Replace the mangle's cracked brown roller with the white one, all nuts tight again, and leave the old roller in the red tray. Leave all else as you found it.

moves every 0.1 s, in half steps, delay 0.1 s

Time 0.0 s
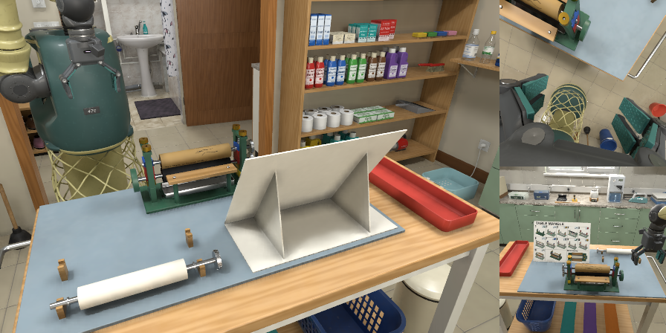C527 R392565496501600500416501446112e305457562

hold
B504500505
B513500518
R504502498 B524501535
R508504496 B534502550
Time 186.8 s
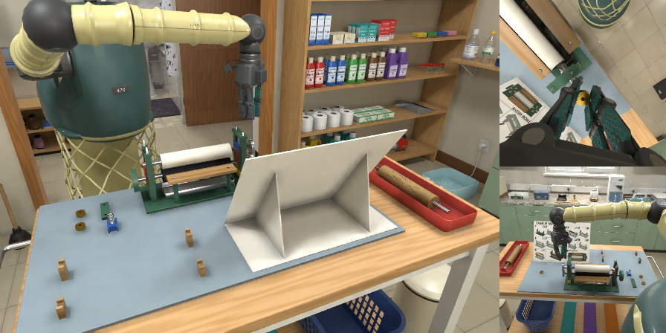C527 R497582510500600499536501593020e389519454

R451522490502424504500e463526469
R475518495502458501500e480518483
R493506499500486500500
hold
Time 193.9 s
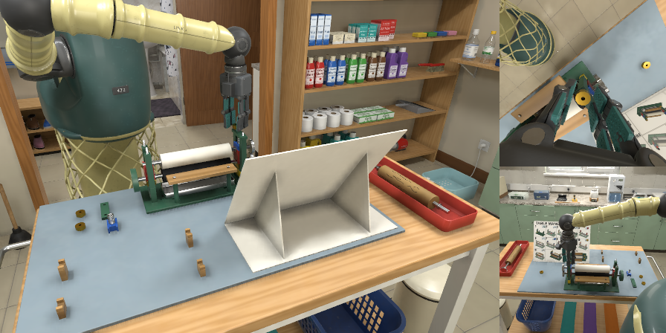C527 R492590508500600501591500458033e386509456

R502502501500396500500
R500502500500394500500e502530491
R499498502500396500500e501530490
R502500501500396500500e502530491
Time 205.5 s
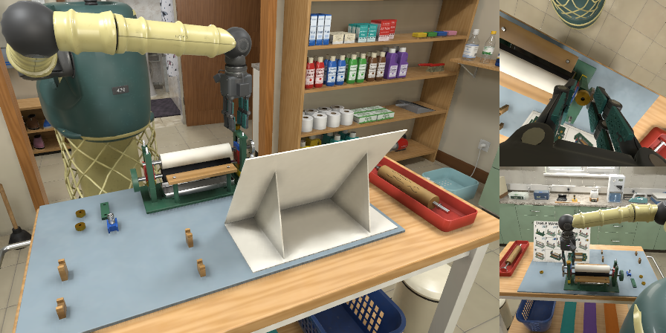C527 R492590508499600500571501570033e386521452

R500500500500396500500e502524494
R500500500502394501500e502528494
R500502500502394501500e502528494
R502500501500396500500
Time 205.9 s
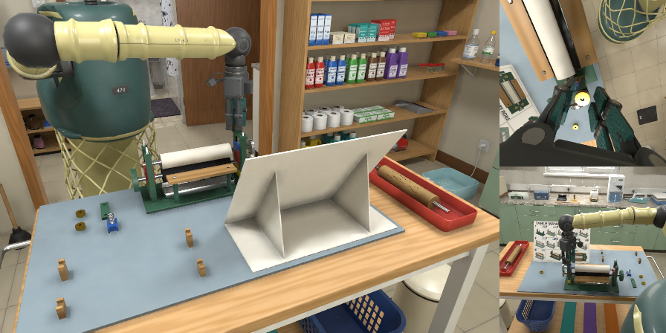C527 R492590508499600500501500600033e387526451

R500498503500430500500e500510497
R500500503500472500500
hold
hold
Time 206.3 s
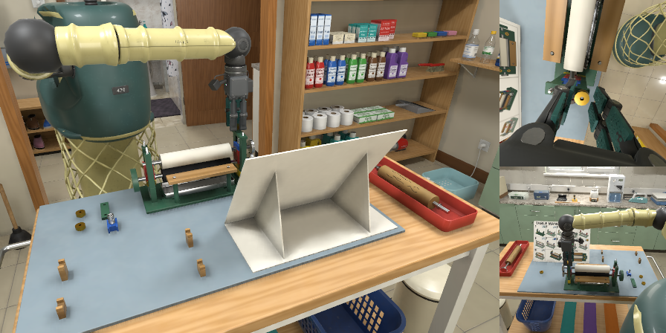C527 R492590508500600500470500595033e387527450

R500500500500504500477
R500498500500514500500
R500500500500548500500e499490502
R499500502498584499500e502486504
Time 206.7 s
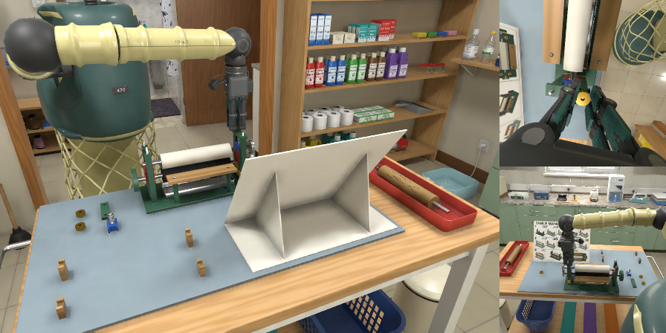C527 R492590508500600500486500599020e387526451

R499500502497602500500e500482506
R499500502500604500500
R499500502500606500500e499474507
R499500502500606500500e500478506
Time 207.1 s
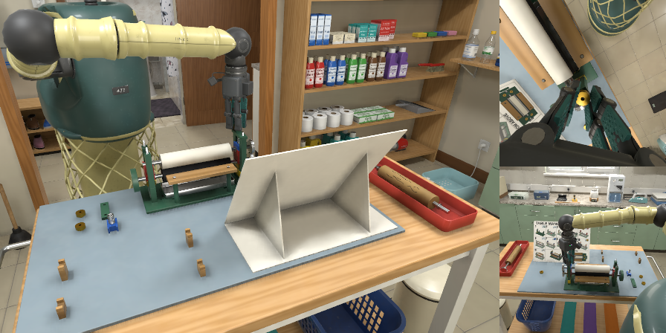C527 R492590508500600500558500581020e386522452

R499500502499604502500e499476507
R499500502499604502500e501476508
R499500502500604500500
R499500502499606502500e499470510
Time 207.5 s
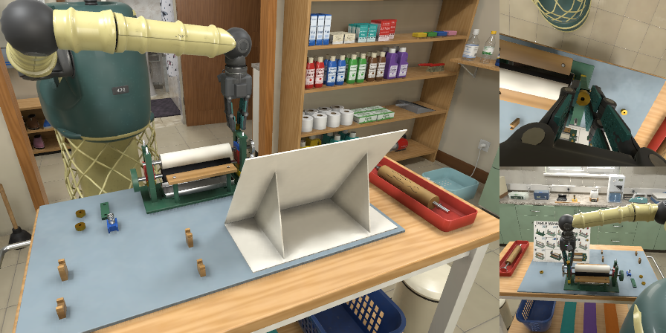C527 R492590508499600501596500527020e386518453

R499500502499606502500
R499500502499604502500e500468513
R499500502499606502500e500468513
R499500502499604502500e500466516
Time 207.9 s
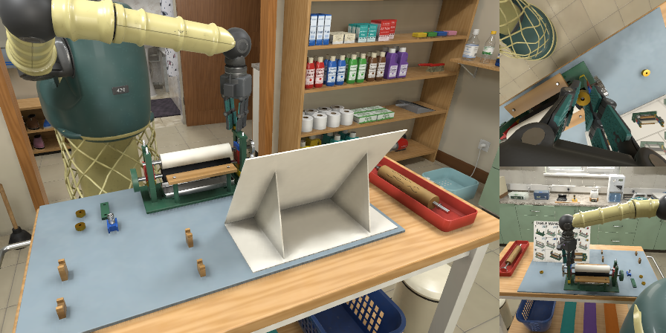C527 R492590508500600501582501442020e386510456

R499500502499604502500e501464517
R499500502499606502500
R499500502499608502500e500458521
R499500502499608502500e500460521
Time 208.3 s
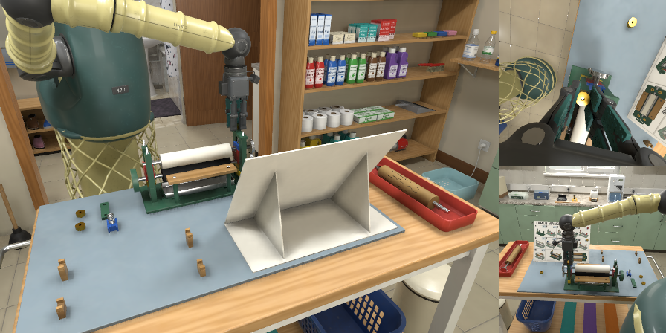C527 R492590508500600501526501404020e386503459

R497500500499608502500e502458525
R497500500497610500500e504454529
R497500500497610500500
R498500499500610500500e506450536
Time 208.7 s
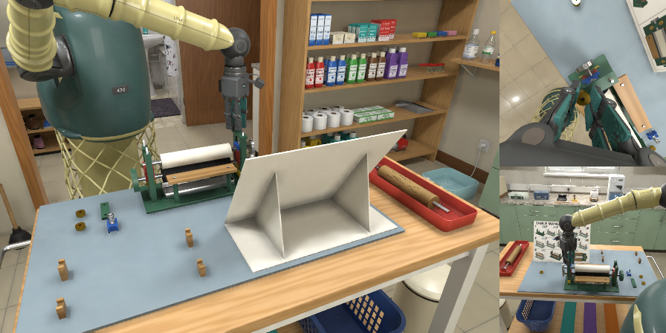C527 R492590508501600500449501414020e386495464

R498500499499608502500e506452539
R498500499499604502500e509454542
R498500499499598502500e508454543
R498500499497590500500e510456545
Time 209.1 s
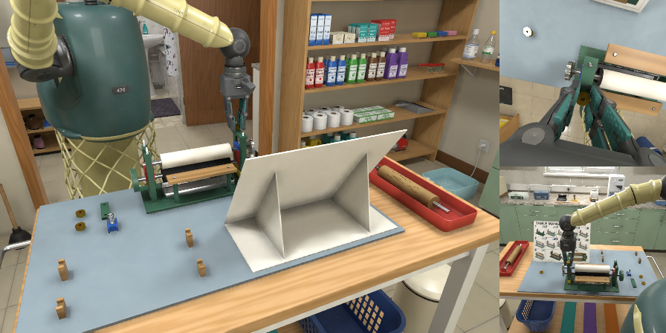C527 R492590508501600501401501484020e388482474

R498500499497584500500
R498500499499582502500e511462543
R498500499499582502500
R497498497499582502500e511464549
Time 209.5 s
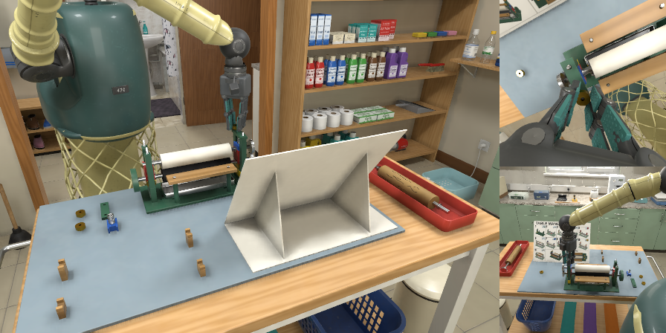C527 R492590508501600500410501543020e390474483

R497498497497572500500
R497498497497542500500
R498500499500498500500
hold
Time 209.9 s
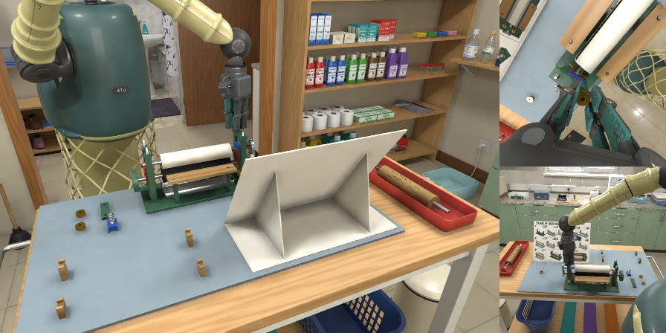C527 R492590508501600499427501568020e391470489

hold
hold
hold
R498500499500496500516
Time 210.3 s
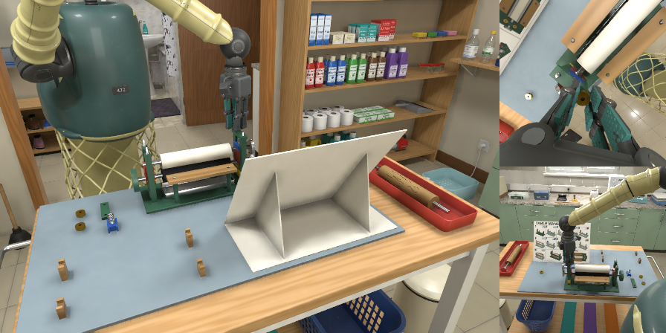C527 R492590508501600500424501565020e391471488

R498498499
R500496500
R504492501
R514478499500496500500e501504498
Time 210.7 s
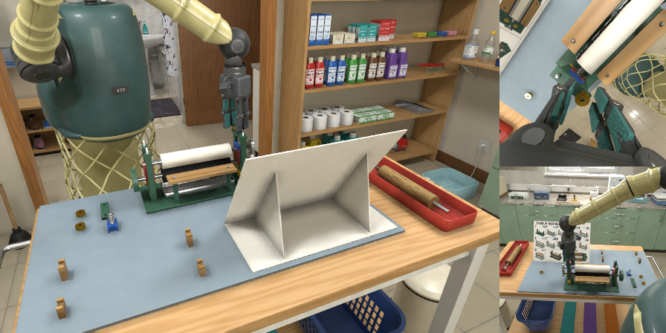C527 R492590508501600500423501564036e390471488

R532464496500488500503e507510495
R569472490500476500500e536536494
R605490484500464500500e567564498
R626502483499460502500e584582505
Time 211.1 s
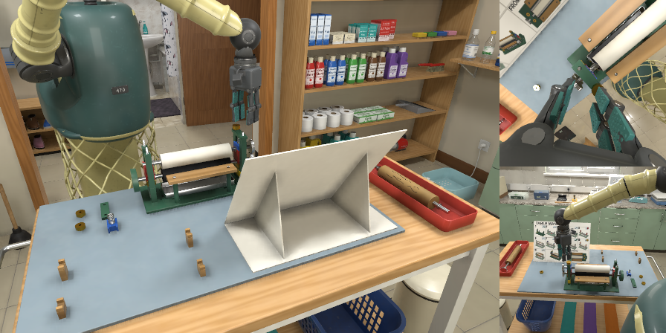C527 R506584506501600500414500550039e397478487

R628504482500458500505e588588514
R625504482500458500500e589594522
R622508482498456499500e591598535
R618530484500452497500e590608539
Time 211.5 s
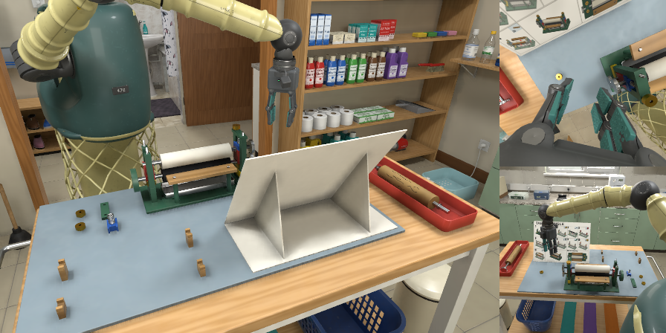C527 R532585502499600501402499521044e416498492

R607558488500448497500e585618542
R575588492498448499500e564612533
R544610495497450497504e543596518
R518622497498454496500e524580499
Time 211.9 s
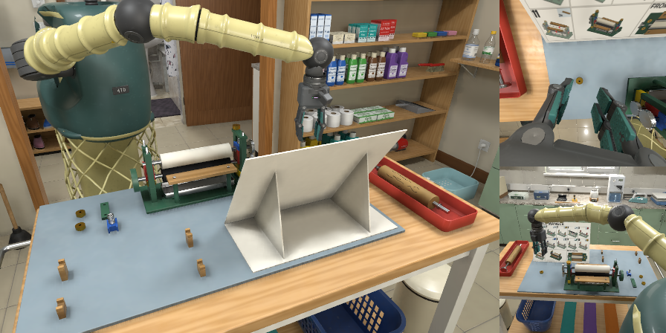C527 R548598501499600501401499489044e429517499

R506620500500460497500e512570492
R500604503500468497497e508556491
R499580504498478499500e508544496
R499542502498490499500
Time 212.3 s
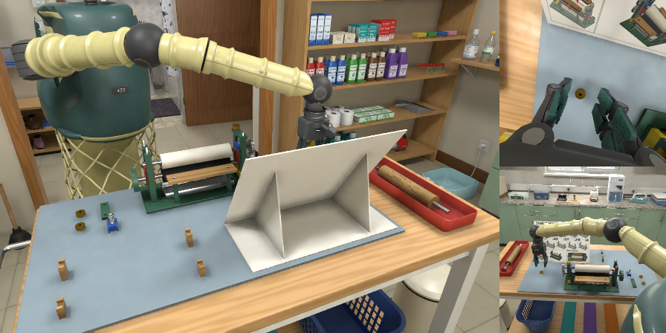C527 R550623501500600501408500461045e433535499

R499516502
hold
hold
hold
R494516516500500500496
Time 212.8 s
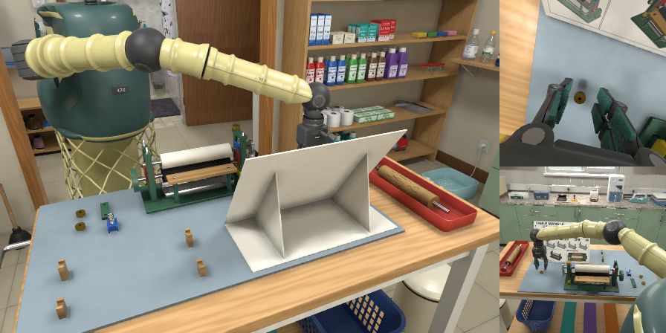C527 R550626501500600500408501460045e433536498

R490532528500500500493
R492536522
R498530509
R499520502
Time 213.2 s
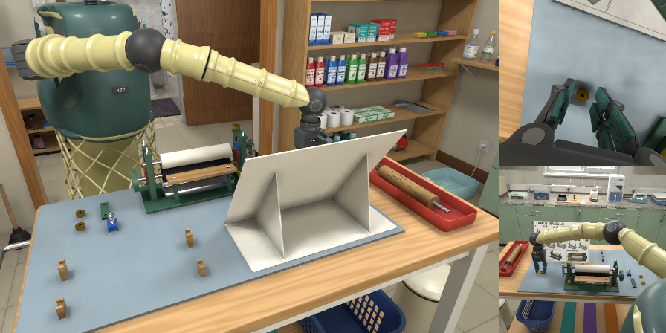C527 R548631505500600500408501460038e433537498

hold
hold
R500498500500500500474
hold
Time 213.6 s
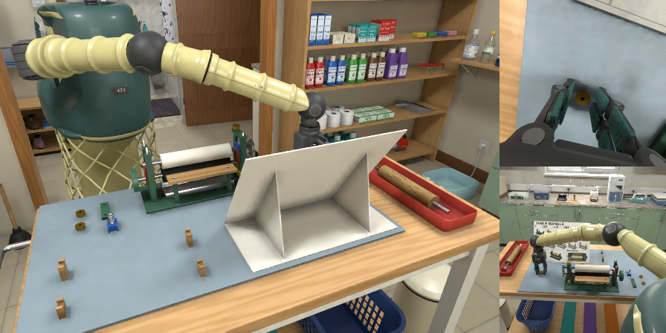C527 R548633505500600500408500460038e434538499

hold
hold
hold
hold
R500466500500478500490
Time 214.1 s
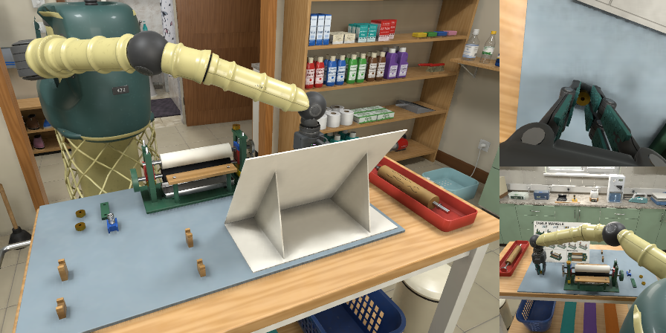C527 R548633505500600500408500460020e434538499

R500434500500454500500e489476485
R500414500500428500500e482490472
R499414502502406501500e483498473
R500414497502396501500e487484484
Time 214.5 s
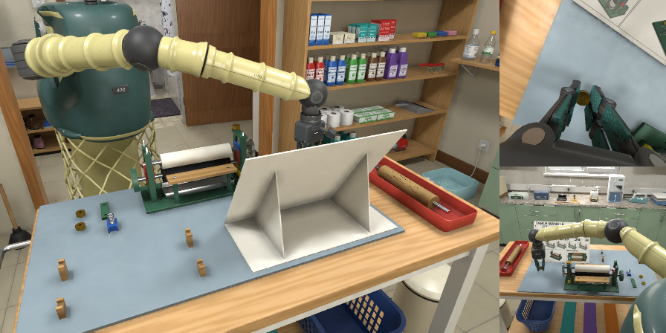C527 R548622505501600500425501434019e432535495

R500412500502394501500e493470496
R497414503500396500500e494470498
R497416500500396500500e494472498
R491424498500394503500e488474495
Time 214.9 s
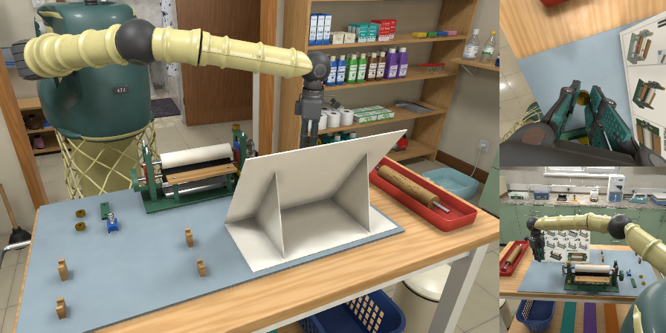C527 R548601505500600500503500400019e429528493

R481430497500392503500e482472485
R469440497500390500500e470470467
R454450493500388500500e457472451
R440462491502386501500e448478441
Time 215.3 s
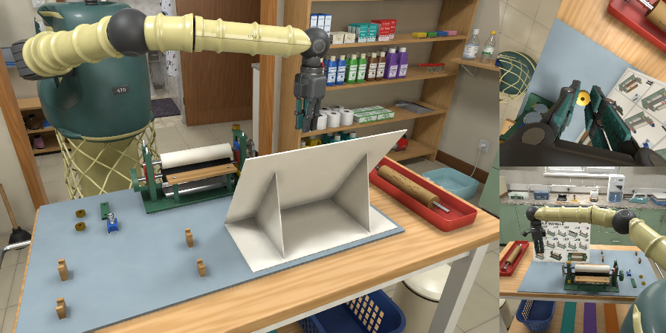C527 R543587504500600499574500433019e422522486

R427476488503384503500e437482432
R417488487503384503500e432494425
R408496485500384503500e424498423
R405500486500386503500e426506427
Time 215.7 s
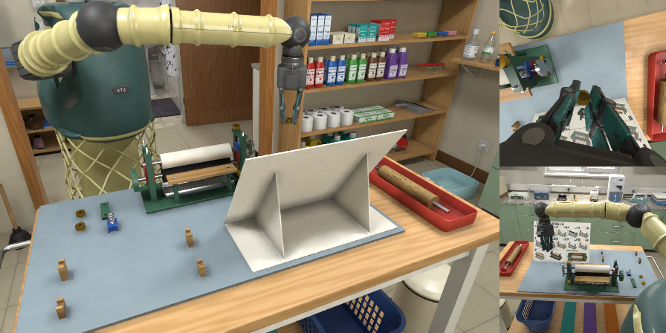C527 R527582501500600499599500512019e408519470

R404500487502384504500e423510430
R404502487503386503500e420514433
R404502487503386503500e421514439
R412506486500390503500e427520447
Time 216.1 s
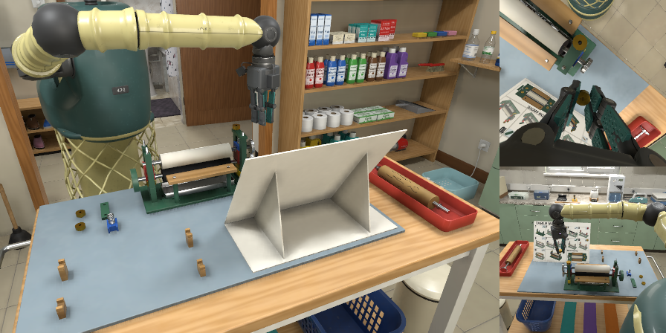C527 R506582497501600499556500583019e391521455

R431516492500406503500e445524459
R454522495502434504500e465524473
R478516498502466504500
R496504499
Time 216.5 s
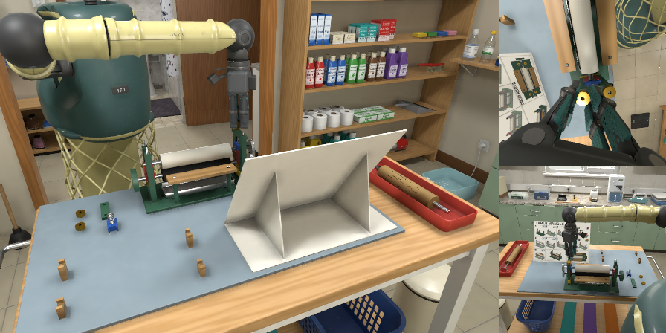C527 R494585495501600499501501600019e383525449

hold
hold
hold
hold
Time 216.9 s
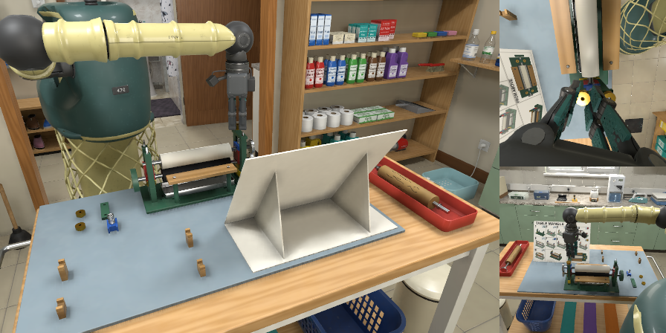C527 R493585495500600500498500600019e383525449

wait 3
R507500501
R514502502
R517504501
R516504500
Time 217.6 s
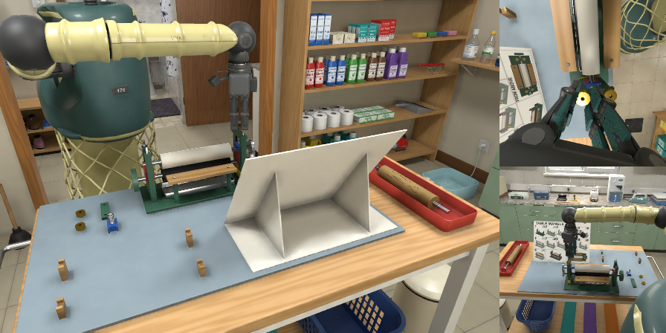C527 R495586495500600500497500600019e384525449

R508504499
R504506501
R502510501
R500514503
